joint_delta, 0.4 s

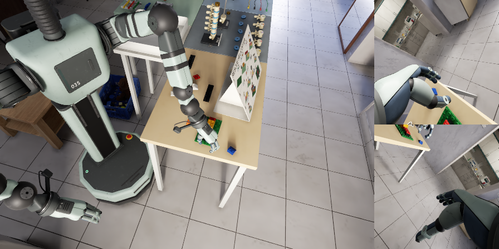R joints 128 76 44 119 41 1 -85, 453 -292 151, 0 0 -100, 82 57 0, 81, tips 13 -10 103, 18 89 104, 3 90 105, -11 90 102. L joints 124 4 11 98 15 12 2, 585 186 111, 0 2 -100, -100 -9 -1, 43, tips 13 -12 104, 20 -67 106, 5 -67 105, -8 -34 55. Torso joints 742. Base. Camera 806 -222 908, -36 45 -82, 75 66 3

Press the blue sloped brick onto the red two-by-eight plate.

R500501500500500500499500 L394568436333388439378502t499501500i500499500m500499500r500500500 B500500500
